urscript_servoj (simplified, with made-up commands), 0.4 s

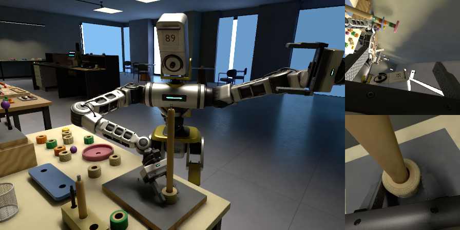R joints 82 31 -110 111 -155 38 68, 467 23 51, 52 56 -64, 73 -68 0, 54. L joints -55 129 52 37 25 109 -160, 479 343 499, -1 -100 2, 14 2 99, 110. Torso joints 275. Base. Camera 1105 89 533, -96 -9 -28, -10 99 2
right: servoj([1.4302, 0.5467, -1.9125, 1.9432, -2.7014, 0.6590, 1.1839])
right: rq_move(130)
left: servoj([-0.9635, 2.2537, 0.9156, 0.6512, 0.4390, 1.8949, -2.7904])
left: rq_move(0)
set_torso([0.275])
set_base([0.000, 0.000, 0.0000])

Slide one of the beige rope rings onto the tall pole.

right: servoj([1.4274, 0.5474, -1.9129, 1.9434, -2.7058, 0.6635, 1.1823])
right: rq_move(88)
set_base([0.000, 0.000, 0.0004])
